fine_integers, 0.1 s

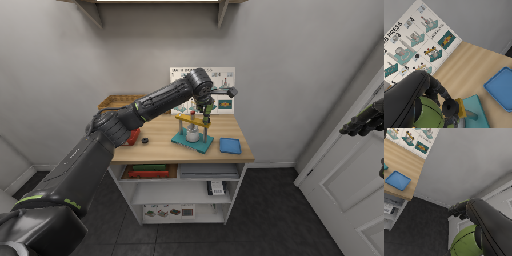R 390 -233 303, 0 0 -100, 100 0 0, 96, tips 15 -12 123, 21 106 124, 4 106 125, -13 107 122, -28 104 102. L 615 121 157, 0 0 -100, -100 -2 0, 16, tips 15 -25 124, 15 -67 125, 6 -44 69, -10 -40 61, -21 -40 55. Camera 106 26 495, 76 24 -60, 30 -95 0
39005,-23267,30296,-22191,-22205,-42,9600,1498,-1196,12309,2111,10565,12424,396,10618,12530,-1253,10668,12163,-2814,10436,10223,61463,12054,15743,-22446,21941,44,1551,1531,-2495,12400,1466,-6716,12545,630,-4374,6856,-962,-3994,6102,-2060,-3997,5507

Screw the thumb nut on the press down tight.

39016,-23289,30292,-22190,-22198,-43,9600,1493,-1193,12310,2112,10562,12425,394,10616,12531,-1256,10666,12164,-2816,10434,10224,61393,12033,15727,-18484,25388,0,87,1612,-4149,11987,1801,-4728,11904,627,-4373,6658,-966,-3992,5891,-2061,-3997,5343
